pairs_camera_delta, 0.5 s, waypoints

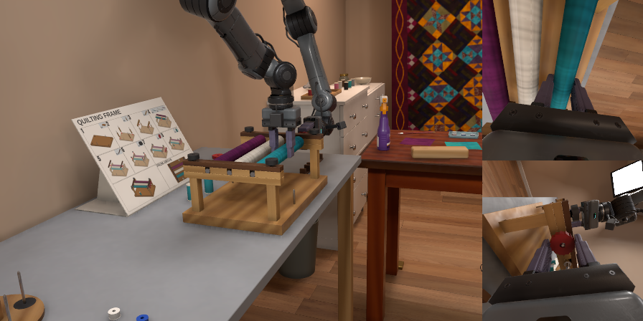R 192 -68 1448, -42 26 -87, -6 -96 -26, 46. L 113 -23 1286, 6 96 26, 91 6 -42, 35. Base. Camera 1262, -6 -96 -26

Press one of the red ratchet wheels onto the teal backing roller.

R: position x=-4 y=+3 z=-12 rotation rx=+0.6 ry=-0.6 rz=-0.2 grip=-10 | L: position x=+4 y=-2 z=+6 rotation rx=-0.4 ry=+0.3 rz=-0.2 grip=-35 | base forward=+1 left=+0 turn_left=+0.0
